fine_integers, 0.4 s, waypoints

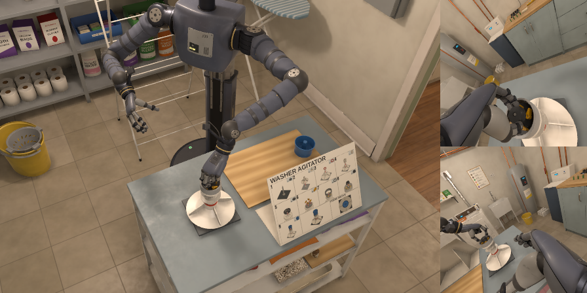R 504 -34 289, -12 88 -47, 99 13 0, 96, tips 15 -12 123, 21 106 124, 4 106 125, -13 107 122, -28 104 102. L 631 303 212, -1 0 -100, -98 20 1, 27, tips 14 -25 124, 24 -67 125, 6 -68 125, -10 -42 56, -22 -42 51. Base. Camera 1505 732 1455, -62 -28 -73, -43 90 2
50356,-3380,28949,-14385,-16399,-8637,9600,1496,-1205,12306,2109,10566,12423,397,10634,12532,-1252,10670,12162,-2814,10437,10222,63066,30293,21219,19876,-24285,-118,2740,1371,-2509,12402,2406,-6690,12501,646,-6809,12531,-1041,-4227,5627,-2188,-4178,5125,0,0,0

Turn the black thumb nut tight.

50330,-3425,28974,-14462,-16348,-8674,9600,1492,-1200,12307,2112,10562,12425,393,10631,12533,-1256,10666,12164,-2816,10434,10224,63080,30078,21200,13199,-28505,-33,1304,1643,-4491,11803,2197,-5628,12224,534,-5751,12179,-1042,-4327,5527,-2104,-4049,5246,85,14,5
